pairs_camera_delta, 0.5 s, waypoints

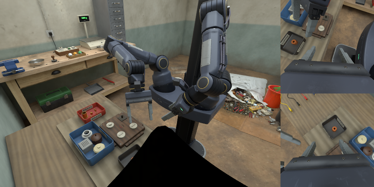R 2 111 614, 11 99 1, -98 11 -13, 80. L 129 87 645, -52 51 69, 50 -47 72, 80. Base. Camera 591, -2 -84 -54

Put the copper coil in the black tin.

done
